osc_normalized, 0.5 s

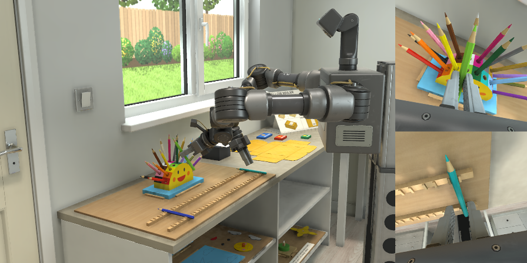R 426 -272 66, -46 19 -87, -38 -92 0, 22. L 658 42 182, 78 -32 -53, -28 -95 16, 9. Base. Camera 284 1664 614, 19 -96 -20, -98 -19 -2

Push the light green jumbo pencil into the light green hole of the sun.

[0.000, 0.000, 0.000, 0.000, 0.000, 0.000, 0.61, 0.269, -0.072, 0.115, -0.290, -0.452, 0.038, 1.00, 0.000, 0.000, 0.000]
